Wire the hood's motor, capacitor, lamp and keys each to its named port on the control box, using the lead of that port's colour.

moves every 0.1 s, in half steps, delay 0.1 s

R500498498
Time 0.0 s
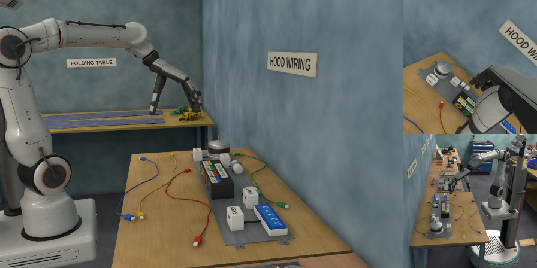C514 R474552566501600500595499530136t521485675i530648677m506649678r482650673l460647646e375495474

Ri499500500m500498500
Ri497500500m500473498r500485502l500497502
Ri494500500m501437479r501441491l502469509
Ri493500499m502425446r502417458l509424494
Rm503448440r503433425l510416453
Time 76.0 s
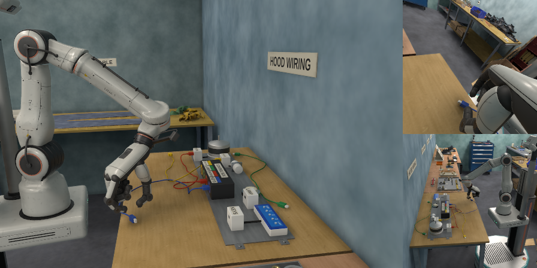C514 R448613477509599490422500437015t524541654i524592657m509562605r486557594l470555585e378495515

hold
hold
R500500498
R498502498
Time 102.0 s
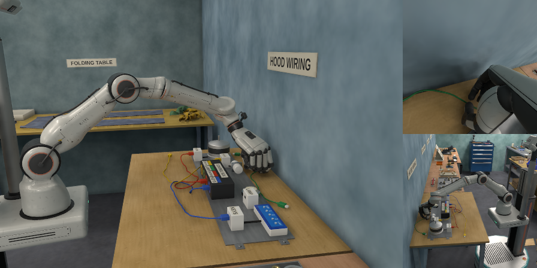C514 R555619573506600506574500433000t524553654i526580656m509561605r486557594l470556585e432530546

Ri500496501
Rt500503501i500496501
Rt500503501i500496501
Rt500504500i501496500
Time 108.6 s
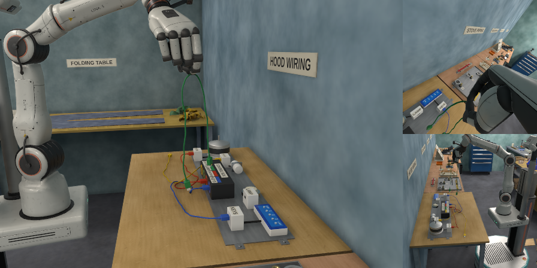C514 R491515476517598504540497408000t524558655i526574657m510564589r486561580l469559573e369494516

R478516403497518506500
R479520405499518506500
R479528407499518506500
R479534409499516508500
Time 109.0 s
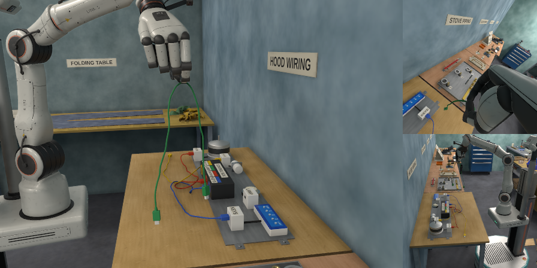C514 R486520455513599502528498404000t524558655i526574657m510564589r486561580l469559573e373494514

R481532418499514508500
R484526428499512506500
R489518447499510504500
R492510466
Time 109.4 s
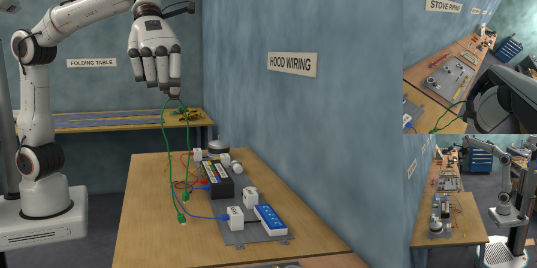C514 R483526439509600503519501402000t524558655i526574657m510564589r486561580l469559573e377495511

R497504483498504502500
hold
hold
hold
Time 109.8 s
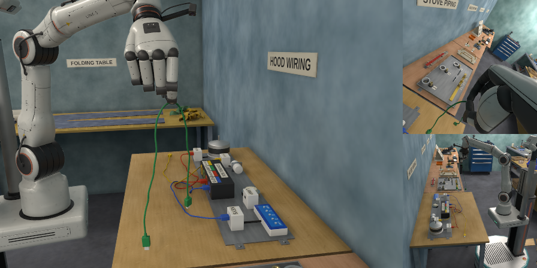C514 R482527437508600502518500402000t524558655i526574657m510564589r486561580l469559573e378495511

R498498502
hold
R497498504
hold
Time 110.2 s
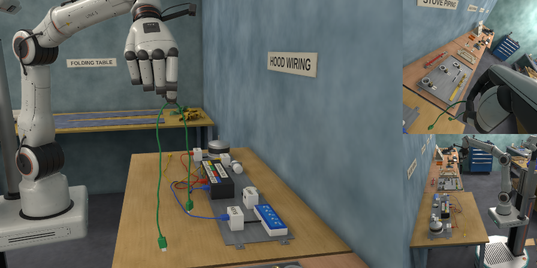C514 R482527437508600501518500402000t524558655i526574657m510564589r486561580l469559573e378495511

hold
R500500502
hold
hold
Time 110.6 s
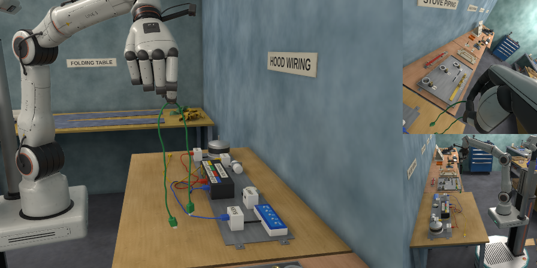C514 R482527437508600501518500402000t524558655i526574657m510564589r486561580l469559573e378495511

hold
hold
hold
hold
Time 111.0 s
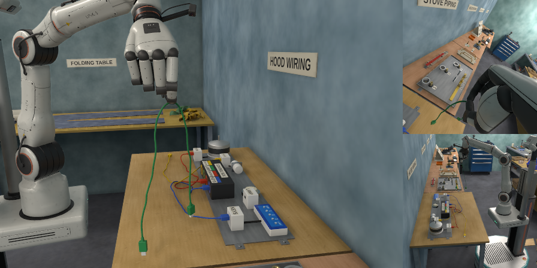C514 R482527437508600501518500402000t524558655i526574657m510564589r486561580l469559573e378495511

R493504505
R488512512
R485524526
R485536538
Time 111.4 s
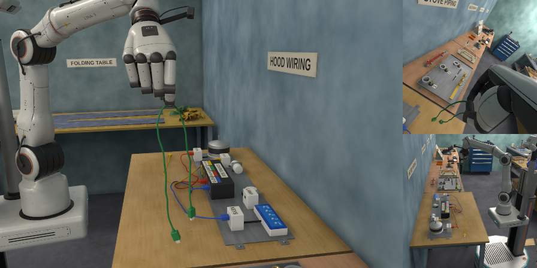C514 R480530440509600501518500402000t524558655i526574657m510564589r486561580l469559573e374495513

R481550550
R480560559
R479562563
R477562563
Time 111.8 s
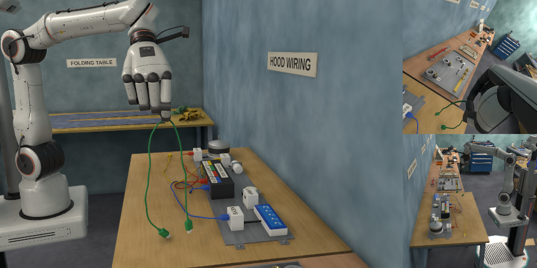C514 R476543452509600501518499402000t524558655i526574657m510564589r486561580l469559573e364494517

R478562561
R480562561
R479564563
R477564563
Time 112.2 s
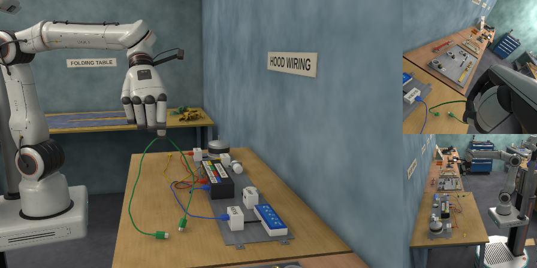C514 R472557466509600501518499402000t524558655i526574657m510564589r486561580l469559573e355495519

R478564561
R480562561
R480562561
R480562561
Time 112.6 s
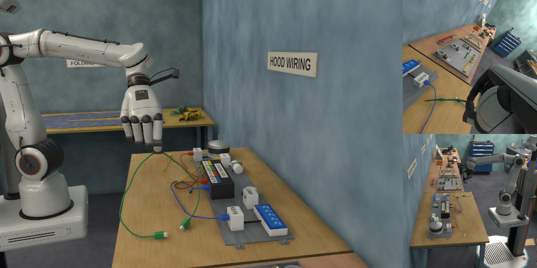C514 R467571480509600501518499402000t524558655i526574657m510564589r486561580l469559573e349496517

R480562561
R480564561
R480564561
R480564561
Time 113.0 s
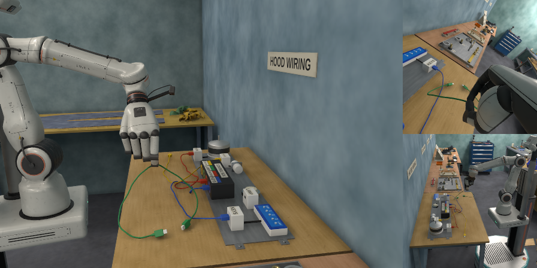C514 R463585494509600501517499402000t524558655i526574657m510564589r486561580l469559573e347496514

R480562559
R480564561
R480564561
R480564561502498500500
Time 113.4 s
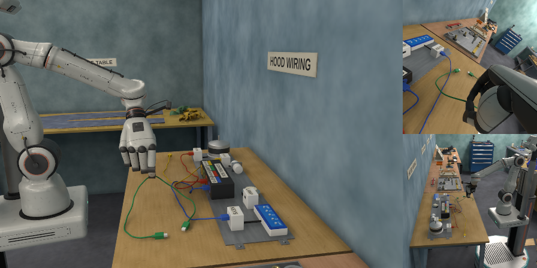C514 R458600507509600501517499402000t524558655i526574657m510564589r486561580l469559573e351496511

R480564561
R480562559
R483554552
R487544542
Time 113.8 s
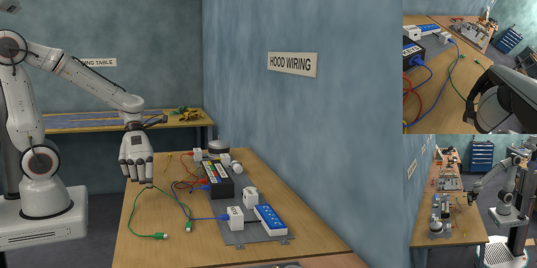C514 R454613520509600500518499402000t524558655i526574657m510564589r486561580l469559573e360495512

R491530531
R495518517
R499508508
R500502502
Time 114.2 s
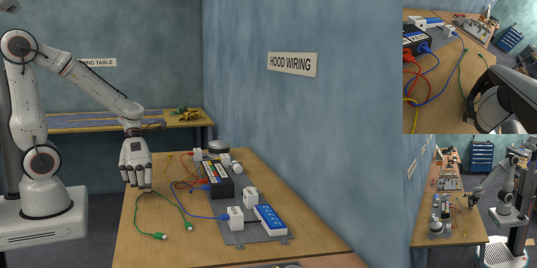C514 R453618525509600501518500402000t524558655i526574657m510564589r486561580l469559573e364494514

hold
hold
hold
hold
R502500498
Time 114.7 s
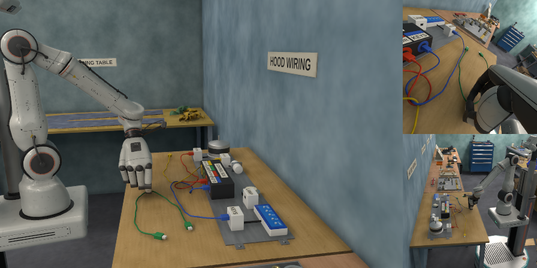C514 R452618525509600502518500402000t524558655i526574657m510564589r486561580l469559573e364494514

R503500496
hold
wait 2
Rt502517490i503485490m500500501r500500501
Rt501505495i501496495m500498507r500497504l501498505
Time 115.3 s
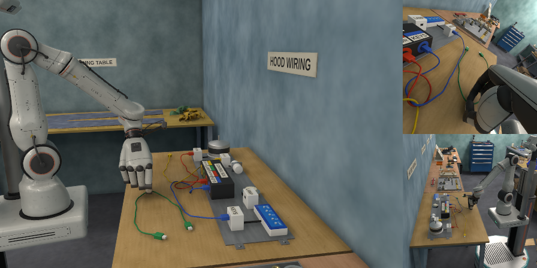C514 R453618524509600502518500402000t524558655i527574657m510564589r486561580l469559573e364494514

Rt500492499i499509499m499499508r500499507l502496507
Rt500487500i498513500m499498511r500498507l501498506
Rt500487501i498513501m500500510
Rt500493501i499506501m500500507r500500503l500500502
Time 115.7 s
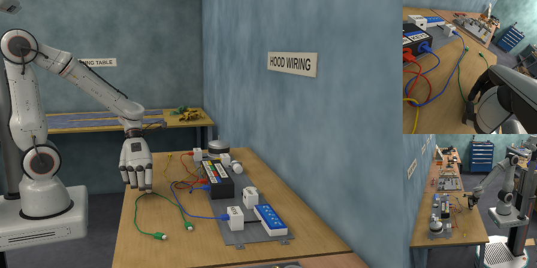C514 R453618524509600502518500402003t525549654i526585656m509561601r486558587l470556580e364494514

R500498500t499498500r500500503l500500502
Rr500500503l500500502
Rt500501500r500500503l501500502
Rr500500503l501500502
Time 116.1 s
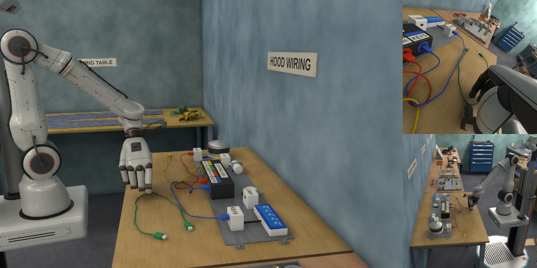C514 R453618525509600502518500402009t524545655i525589657m509562605r486558591l469556582e364494514

Rr500499502l501500502
hold
hold
R500490500t500495500i499504499
R500478498500502500500
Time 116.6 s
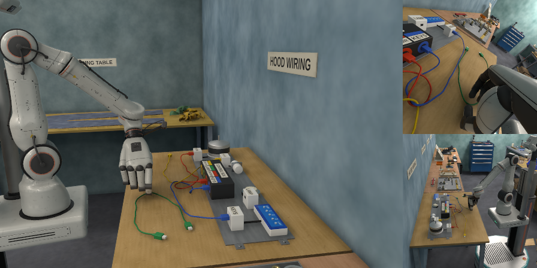C514 R453617525509600502518500402010t524544655i525590657m509562605r486557594l470556584e363494514

R503466492500506500500
R509460485500512498500t500499500
R517462472501520496500l500499500
R522466463501530494500
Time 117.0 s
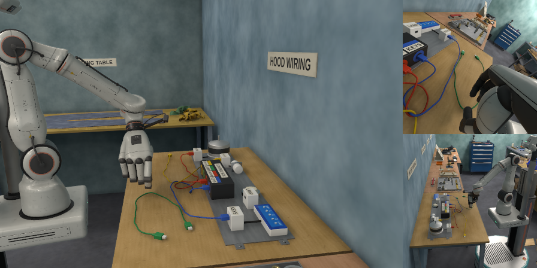C514 R455609521511599502509501400016t524540655i524593656m509562606r486557594l470556584e361495513

R525474458501534496500
R528478454498536498500
R528486454498536500500
R530490452498536500500
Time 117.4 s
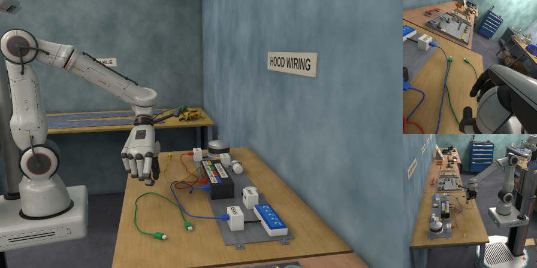C514 R461604511513599499482502402016t524541655i524593656m509562606r486557594l470555584e367494516

R531492450498536500500
R531496450496536499500
R531498450496536499500
R533500451498534502500
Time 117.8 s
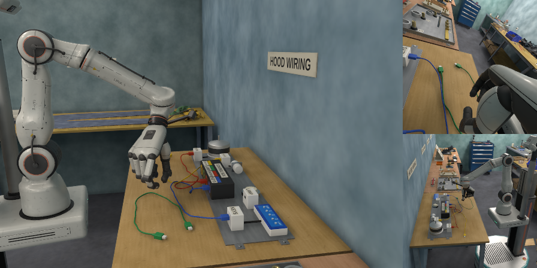C514 R468603500512599495455500411016t524541655i524593656m509562606r486557594l470555584e380495519

R533500449498534500500
R534500445498536500500
R533500447498536498500
R533502447498536498500
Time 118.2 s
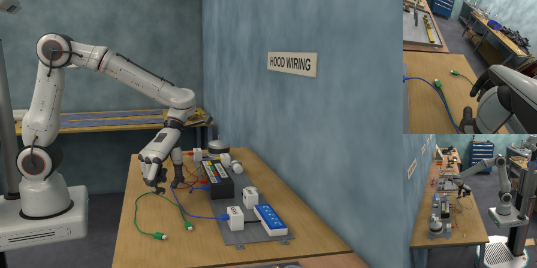C514 R475603488509599492432500426016t524541655i524593656m509562606r486557594l470555584e394498517

R534504445496536497500
R534506443496534497500
R534510443498534498500
R534518445498534498500
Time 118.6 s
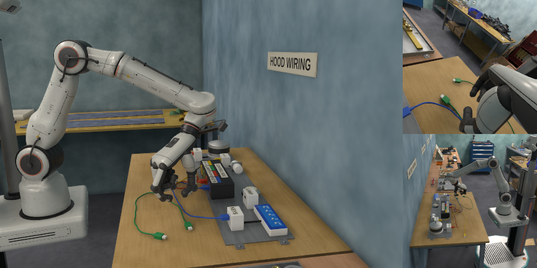C514 R483604476507599488415500448016t524541655i524593656m509562606r486557594l470555584e409505513

R528530454498530498500
R520540465500524500500
R512538478500514500500
R504530490
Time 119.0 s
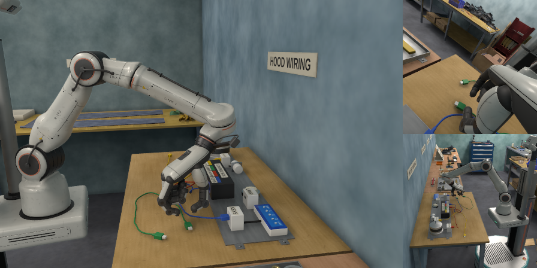C514 R488612468504599487406499465016t524541655i524593656m509562606r486557594l470555584e420512508

R498514498
R498504502
R498498502
hold
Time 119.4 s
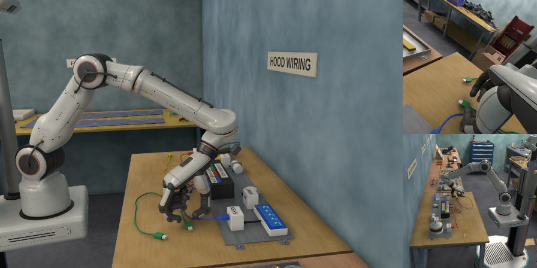C514 R488615467505599487407500465016t524541655i524593656m509562606r486557594l470555584e421513508

hold
hold
hold
R496498501
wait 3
R500504500500502500500
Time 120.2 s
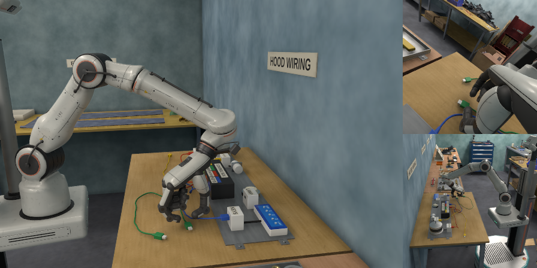C514 R488614468505599487407500464016t524541655i524593656m509562606r486557594l470555584e421512508

R500512500
R498518500502500500500
R498520500
R498516500
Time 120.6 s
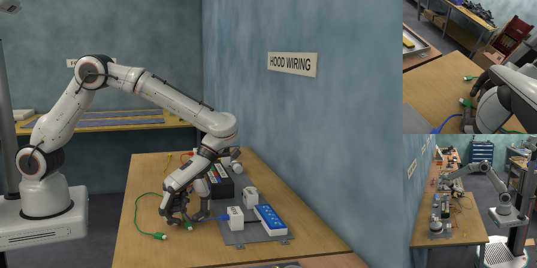C514 R488618467504599487406500465016t524540655i524593656m509562606r486557594l470555584e422514507

R498510500
R496506499
hold
hold
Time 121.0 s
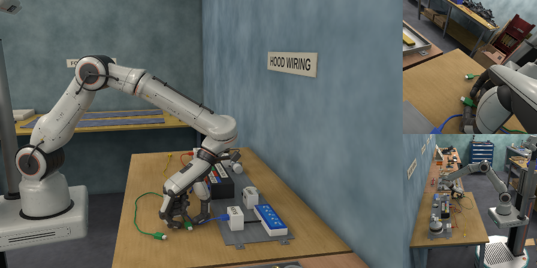C514 R488619467505599488406501465016t525540654i524593656m509562606r486557594l470555584e422514507

Rt500505500i501495500
hold
Rt500500501
Ri500495500
hold
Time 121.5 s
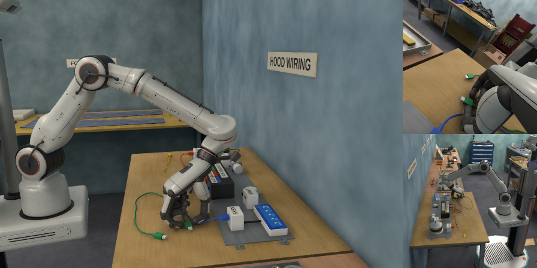C514 R489619467505599488406501465012t525542654i525588656m509562606r486557594l470555584e422514507

Ri500495500
Ri500495500
Ri500495500
Ri501495500
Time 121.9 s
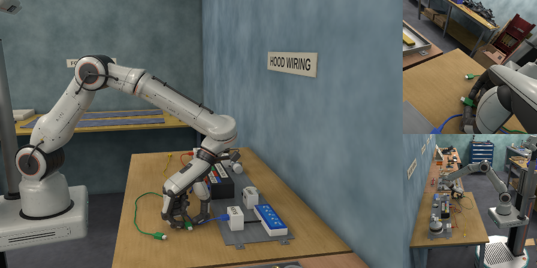C514 R488619467505599488406501465009t525541654i525582657m509562605r486557594l470555584e422514507

Ri501495500
Ri501495500
Ri500498500
Rt500505500i500498498m500500499r500500499
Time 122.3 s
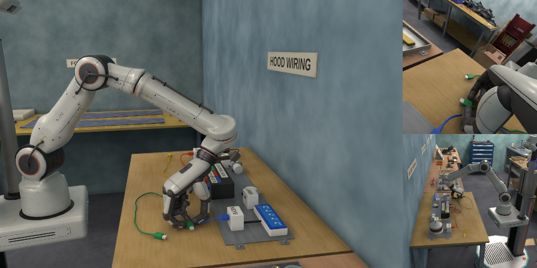C514 R488619467505599488406501465007t525541654i527577657m509562605r486557594l470555584e422514507

Rt500508499i500496497m500500495r500500496l501501497
Rl501501496
Rm500500495r500500496l501501496
Rm500500496r500500496l501501496
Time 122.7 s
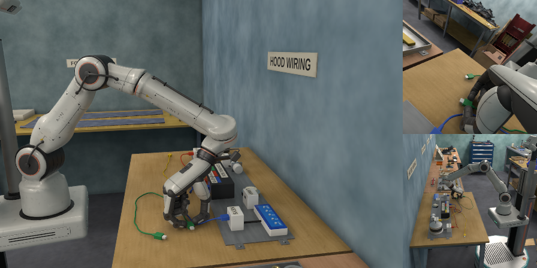C514 R489619467505599488406501465006t525543654i526577656m509562601r486557590l470556581e422514507

Rm500500496r500500496
Rm500500496r500501496l500501497
R496496501t500511497i501492496m500500496
R495484503t501517494i503486492m500501497r499502498l500501498
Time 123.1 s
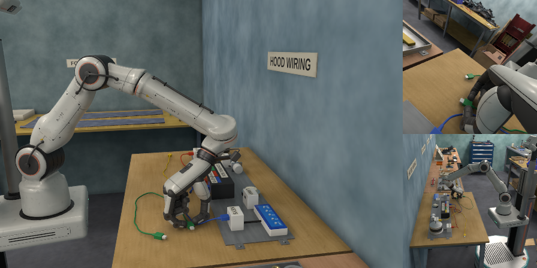C514 R489619467505599488406501465006t525543654i526577656m509562595r486558585l470557577e422514507

R496468513498492500500t502521492i504482490m500501497r499501498l500501498
R497458530498482498500i504481489m500501497r500501497l500501497
R496454548499474496500m500501497r500501497
R496456560499468496500t502520491r500502498
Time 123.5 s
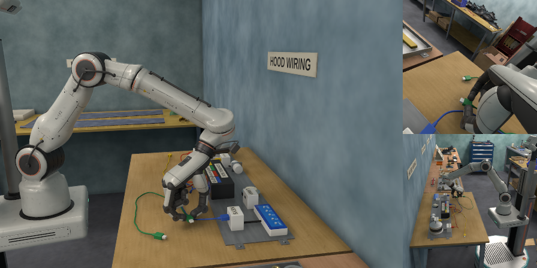C514 R488612472507599488410501457004t525545655i526578658m509563591r486559582l469559574e416509511

R497462564499464496500r499502498
R497470566499464496500
R497478568500464498500
R496484570500464500500
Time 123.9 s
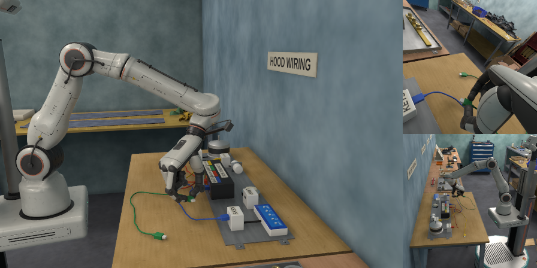C514 R488605487514598489425503434004t524545655i526578658m509564590r485561580l469559573e405502518

R496490570500466500500
R498494571500464500500
R498496571500464500500
R496498572500464500500
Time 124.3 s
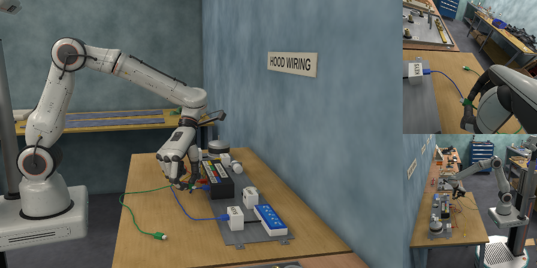C514 R488603502516598493446502416004t524545655i526578658m509564590r485561580l469559573e398500522

R496498572500464500500
R498500571500464500500
R498500571500464500500
R496502572500462502500
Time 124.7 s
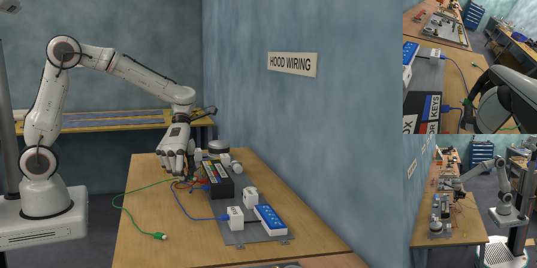C514 R488603519517598496471501404004t524545655i526578658m509564590r485561580l469559573e392498525

R498504573500464502500
R498510571502464502500
R501518567500466502500
R506528558499470504500
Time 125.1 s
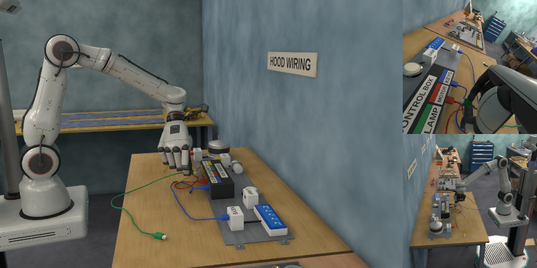C514 R487605535516599499499499400004t524545655i526578658m509564590r485561580l469559573e390498528

R511532540499480504500
R519524521500490502500
R517514509502496500500
hold
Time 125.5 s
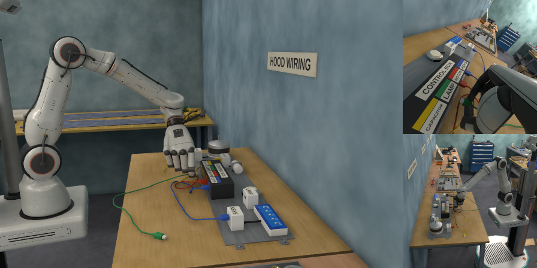C514 R491611544514599499512497401004t524545655i526578658m509564590r485561580l469559573e395500532

hold
R498498498
hold
hold
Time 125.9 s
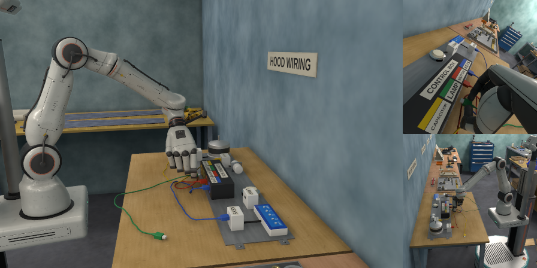C514 R491612544514599500512498401004t524545655i526578658m509564590r485561580l469559573e395500532

hold
R499498496
hold
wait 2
R506502501500502500500
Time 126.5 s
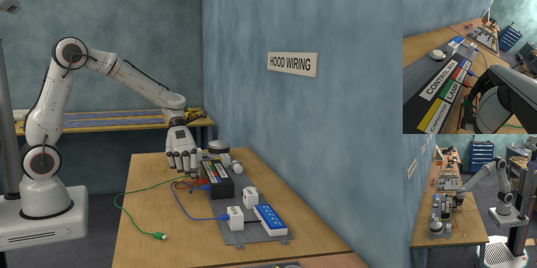C514 R491612543514599500512498401004t524545655i526578658m509564590r485561580l469559573e395500532

R514504502
R512502500500502502500
R508500499
R506498499
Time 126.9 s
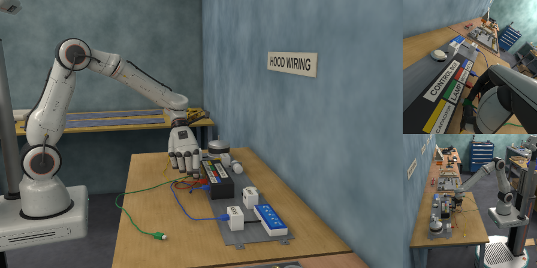C514 R494612544513599500511498401004t524545655i526578658m509564590r485561580l469559573e398501533

R506498499500500498500
R506498499
R504498501500502500500
R506500501500504500500
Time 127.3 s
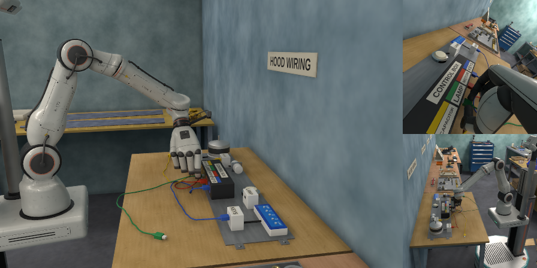C514 R495612544513599500511498401004t524545655i526578658m509564590r485561580l469559573e399502533

R508500501
hold
hold
hold
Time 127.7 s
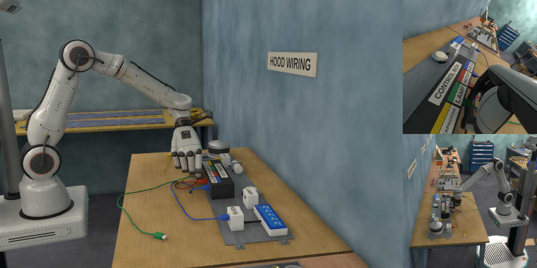C514 R496612544514599499509498400004t523546654i526578658m509564590r485561580l469559573e399502534

hold
hold
R504498501500504500500
R508498501500506500500
R512500502
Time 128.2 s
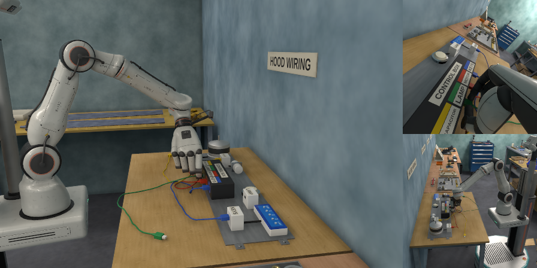C514 R496612544513599499507498400004t523546654i526578658m509564590r485561580l469559573e400503534

R514500500
R516500503t506519492m500500499r500501499l500501499
R516500503
R516500503t505519492
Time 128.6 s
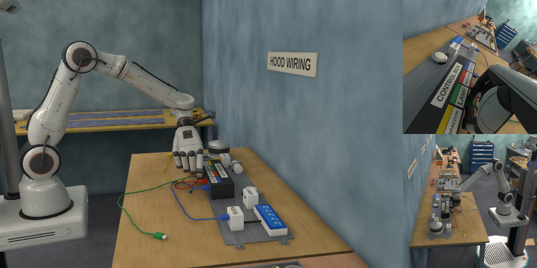C514 R497612545513599499506498400004t522546654i526578658m509564589r485561579l468560572e402503535

hold
hold
R508500501
R502500500500496500500
R498500498
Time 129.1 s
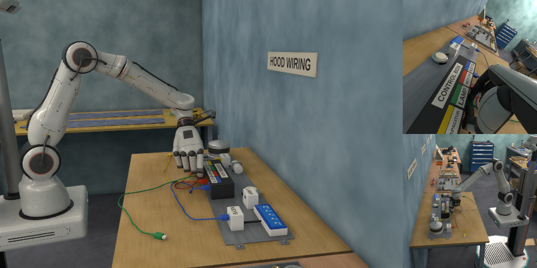C514 R498612545514599499506498400004t522546654i526578658m509564589r486561579l468560572e401503534

R498500498500496500500
R498500498
hold
R500500500500500502500
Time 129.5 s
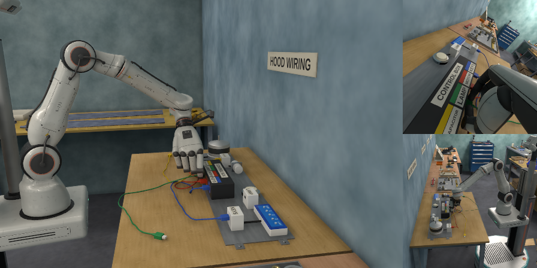C514 R497612544514599499509498400004t523546654i526578658m509564589r486561579l468560572e400502534

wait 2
Rt502515494i503485491
Rt501505498i501494497
Rt500499500i500501500
Rt500498500
